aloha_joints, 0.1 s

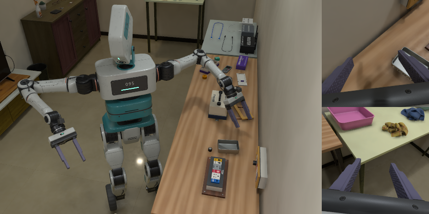R joints 83 103 -91 131 -109 27 18, 476 -348 235, 79 29 -54, 35 -94 0, 70. L joints 96 123 -103 115 -111 47 25, 342 632 149, 57 25 -78, 42 -91 1, 109. Torso joints 380. Base. Camera 1629 -242 1339, -78 22 -59, 28 96 -2
[1.681, 2.143, -1.806, 2.016, -1.943, 0.827, 0.432, 0.85, 1.457, 1.795, -1.586, 2.289, -1.898, 0.479, 0.311, 0.55, 0.380, 0.000, 0.000, 0.000]

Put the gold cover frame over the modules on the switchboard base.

[1.652, 2.214, -1.757, 1.883, -1.662, 0.856, 0.024, 0.85, 1.460, 1.795, -1.579, 2.290, -1.890, 0.487, 0.307, 0.55, 0.377, 0.000, 0.000, 0.000]
